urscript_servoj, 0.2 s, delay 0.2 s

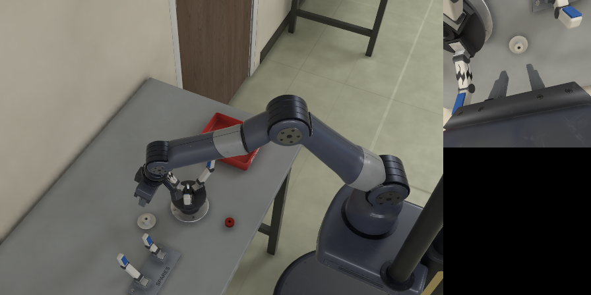R joints -27 55 54 -8 55 26, 653 271 131, 30 2 -95, -9 100 -1, 40. Torso joints 542. Camera 91 885 1315, 29 -57 -77, -89 -46 0
servoj([-0.4675, 0.9541, 0.9468, -0.1436, 0.9621, 0.4471])
rq_move(162)
set_torso([0.542])

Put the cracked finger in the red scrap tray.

servoj([-0.4356, 0.6687, 1.3955, -0.5131, 0.5324, 0.7893])
